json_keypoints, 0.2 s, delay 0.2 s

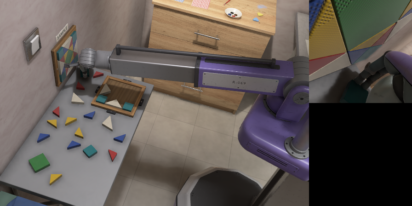R 881 168 34, 7 -8 -99, 68 -72 11, 34, tips 15 22 122, 24 71 123, 6 72 123, -8 28 69, -16 30 59. Base. Camera 115 1016 1071, 29 -62 -73, -84 -53 12
{"arm": {"points": [872.3, 177.2, 153.6, 862.4, 187.4, 31.4, 899.4, 148.3, 37.1], "thumb": [14.6, 22.3, 121.8], "index": [23.7, 71.4, 123.0], "middle": [6.5, 71.6, 122.9], "ring": [-8.1, 28.3, 68.7], "little": [-15.9, 29.5, 59.1]}, "base": [0.0, 0.0, 0.000]}

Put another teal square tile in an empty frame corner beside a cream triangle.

{"arm": {"points": [840.3, 165.0, 174.4, 834.7, 169.3, 53.0, 868.6, 149.7, 57.1], "thumb": [16.2, 43.0, 115.5], "index": [22.6, 60.7, 121.0], "middle": [6.0, 60.6, 119.7], "ring": [-8.0, 27.9, 64.2], "little": [-16.2, 31.1, 57.0]}, "base": [0.1, 0.1, 0.000]}
